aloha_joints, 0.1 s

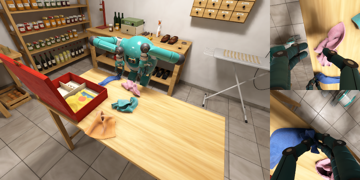R joints 132 43 -81 110 104 -85 -39, 413 16 45, 1 -1 -100, -69 73 -1, 0, tips 0 -9 146, 12 7 148, -12 5 148. L joints 113 88 -53 114 -69 106 48, 443 273 139, -1 -1 -100, 99 -17 -1, 35, tips 0 27 145, 12 -25 147, -12 -26 147. Torso joints 330. Base. Camera 1271 660 714, -68 -37 -63, -51 86 5
[1.973, 1.540, -0.929, 1.998, -1.205, 1.849, 0.840, 0.28, 0.000, 0.027, 0.145, 0.012, -0.025, 0.147, -0.012, -0.026, 0.147, 2.303, 0.747, -1.410, 1.912, 1.810, -1.492, -0.675, 0.00, 0.000, -0.009, 0.146, 0.012, 0.007, 0.148, -0.012, 0.005, 0.148, 0.330, 0.000, 0.000, 0.000]

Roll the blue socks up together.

[1.973, 1.540, -0.929, 1.998, -1.205, 1.849, 0.840, 0.27, 0.000, 0.027, 0.145, 0.012, -0.025, 0.147, -0.012, -0.026, 0.147, 2.280, 0.769, -1.394, 1.905, 1.827, -1.476, -0.697, 0.00, 0.000, 0.009, 0.138, 0.012, -0.007, 0.141, -0.012, -0.010, 0.141, 0.330, 0.000, 0.000, 0.000]
